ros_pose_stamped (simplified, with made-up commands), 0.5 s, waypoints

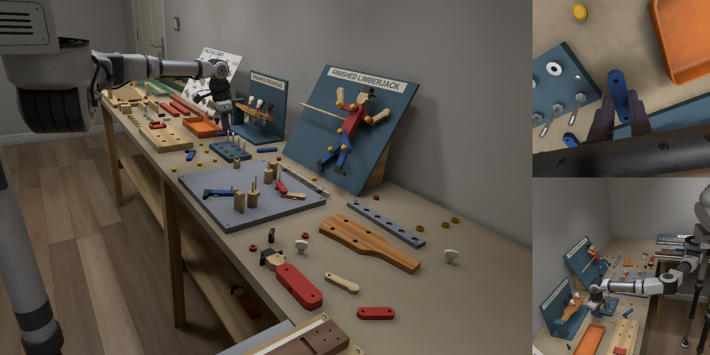R 815 311 43, 15 -5 -99, 35 94 1, 18. Base. Camera 122 -712 440, 60 68 -43, 77 -64 5
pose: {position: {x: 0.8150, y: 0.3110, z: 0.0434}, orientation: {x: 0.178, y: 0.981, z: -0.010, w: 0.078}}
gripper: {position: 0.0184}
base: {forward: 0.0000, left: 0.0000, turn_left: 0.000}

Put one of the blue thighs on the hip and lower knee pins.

pose: {position: {x: 0.7661, y: 0.2215, z: 0.1134}, orientation: {x: 0.178, y: 0.981, z: -0.010, w: 0.077}}
gripper: {position: 0.0000}
base: {forward: 0.0001, left: -0.0001, turn_left: 0.000}
